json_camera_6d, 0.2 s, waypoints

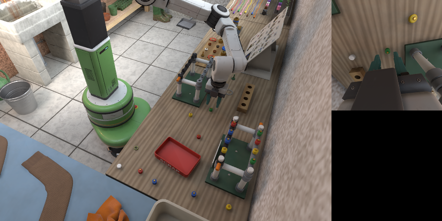R 234 -38 1092, -1 67 74, -90 -32 28, 39. Base. Camera 837, 1 -68 -74
{"arm": {"position": [0.234, -0.038, 1.092], "rotation": [-0.432, 0.664, -0.611, -0.902, -0.325, 0.284], "gripper": 0.039}, "base": [0.000, 0.000, 0.000]}

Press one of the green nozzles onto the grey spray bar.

{"arm": {"position": [0.232, -0.027, 1.105], "rotation": [-0.431, 0.664, -0.610, -0.902, -0.325, 0.284], "gripper": 0.039}, "base": [0.000, 0.000, 0.000]}
